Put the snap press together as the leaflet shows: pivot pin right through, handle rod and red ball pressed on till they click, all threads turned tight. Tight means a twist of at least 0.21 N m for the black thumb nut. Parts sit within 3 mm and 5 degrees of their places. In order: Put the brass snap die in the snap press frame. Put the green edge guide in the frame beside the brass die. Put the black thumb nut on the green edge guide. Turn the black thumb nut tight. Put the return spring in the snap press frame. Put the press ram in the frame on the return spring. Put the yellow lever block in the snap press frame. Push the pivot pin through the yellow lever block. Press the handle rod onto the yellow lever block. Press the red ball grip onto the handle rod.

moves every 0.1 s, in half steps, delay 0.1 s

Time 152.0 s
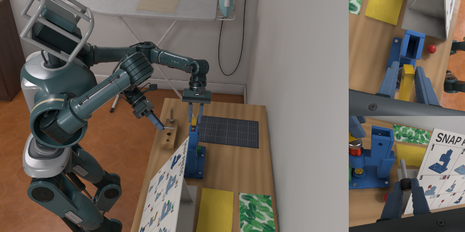C538 R492736537564562455488450414015e472652509 L522736550495591460401500512026e470699623

R553532518 L503430524
R532518505 L502454515
hold
hold
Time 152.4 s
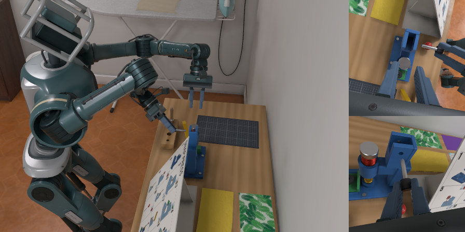C538 R502743541565561455488450414015e475659512 L523722555495591459401500512026e470693624

R500500500
hold
hold
hold
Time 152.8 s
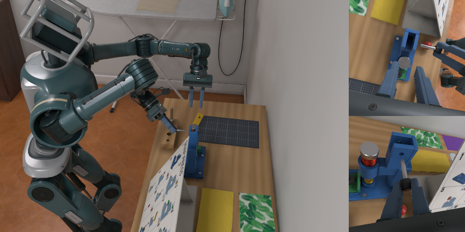C538 R503743541565561455488450414015e475659512 L523722555495591460401500512026e470693624

L500502500
hold
L500502500
hold
